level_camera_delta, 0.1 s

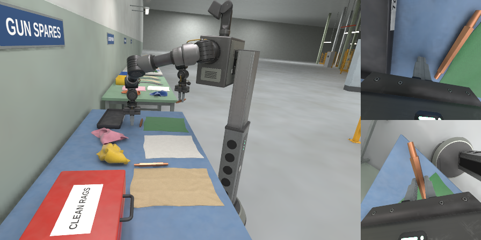R 37 418 1757, 0 100 0, 89 0 -46, 18. L -297 536 1452, 0 100 0, 98 0 19, 0. Base. Camera 1351, 2 32 95, 100 -7 0

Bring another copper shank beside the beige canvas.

R500499500500500500482 L501492500500500500513 B500500500
